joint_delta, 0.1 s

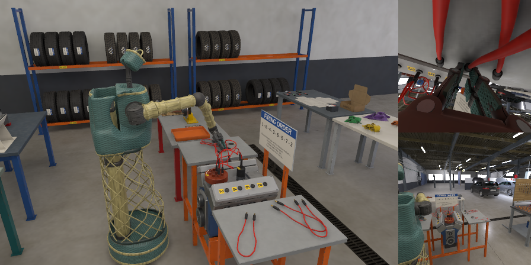R joints 98 -13 28 69 -84 -86 -28, 821 -30 33, 19 -82 -54, 98 22 0, 15. Torso joints 826. Base. Camera -27 -2282 1128, 25 90 -37, 96 -27 -1

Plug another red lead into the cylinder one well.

R505501501504502500500485 B500500500
